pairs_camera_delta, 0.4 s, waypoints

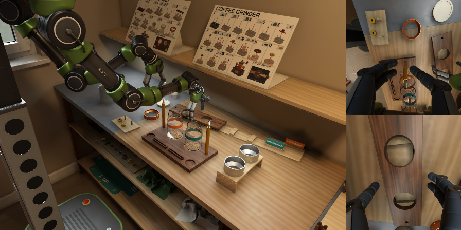R 131 -13 1479, 3 83 55, -60 46 -66, 103, tips 0 -61 145, 12 59 146, -12 59 147. L -91 -130 1336, -3 87 50, 86 -24 45, 26, tips 0 22 145, 12 -21 147, -12 -21 146. Base. Camera 1623, 0 -85 -52

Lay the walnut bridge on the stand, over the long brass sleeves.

R: position x=+3 y=+14 z=+11 rotation rx=-1.9 ry=-1.2 rz=+1.7 grip=+1 thumb thumb_x=+0 thumb_y=+0 thumb_z=+1 index index_x=+0 index_y=+0 index_z=+1 middle middle_x=+0 middle_y=+0 middle_z=+0 | L: position x=+0 y=+0 z=+0 grip=-1 thumb thumb_x=+0 thumb_y=-1 thumb_z=+0 index index_x=+0 index_y=+0 index_z=+0 middle middle_x=+0 middle_y=-1 middle_z=+0 | base forward=+0 left=+0 turn_left=+0.0
